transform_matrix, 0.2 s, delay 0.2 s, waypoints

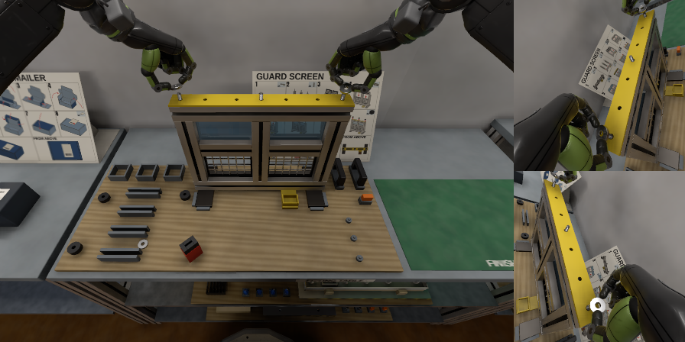R 573 -194 355, 0 0 -100, 71 71 0, 10, tips 17 29 107, 18 64 108, 6 44 67, -10 41 60, -21 40 55. L 572 174 359, 0 0 -100, -71 71 0, 10, tips 18 -30 107, 18 -64 108, 6 -45 65, -10 -42 58, -22 -41 53. Base. Head 0 49. Camera 103 0 623, 66 0 -75, 0 -100 0
right matrix: -0.706 0.708 0.000 0.573 0.708 0.706 0.004 -0.194 0.003 0.002 -1.000 0.355; gripper: 0.010; thumb: 0.017 0.029 0.107; index: 0.018 0.064 0.108; middle: 0.006 0.044 0.067; ring: -0.010 0.041 0.060; little: -0.021 0.040 0.055
left matrix: -0.708 -0.706 0.002 0.572 -0.706 0.708 -0.003 0.174 0.001 -0.004 -1.000 0.359; gripper: 0.010; thumb: 0.018 -0.030 0.107; index: 0.018 -0.064 0.108; middle: 0.006 -0.045 0.065; ring: -0.010 -0.042 0.058; little: -0.022 -0.041 0.053
base: 0.000 0.000 0.000
head: 0.000 0.849

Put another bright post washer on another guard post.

right matrix: -0.706 0.708 0.000 0.572 0.708 0.706 0.003 -0.194 0.002 0.002 -1.000 0.355; gripper: 0.000; thumb: 0.017 0.032 0.106; index: 0.018 0.060 0.106; middle: 0.006 0.044 0.066
left matrix: -0.700 -0.714 -0.001 0.572 -0.714 0.700 0.007 0.175 -0.004 0.005 -1.000 0.355; gripper: 0.000; thumb: 0.017 -0.033 0.106; index: 0.018 -0.061 0.107; middle: 0.006 -0.044 0.067; ring: -0.010 -0.042 0.059; little: -0.021 -0.041 0.053
base: 0.001 0.000 -0.001
head: -0.001 0.848
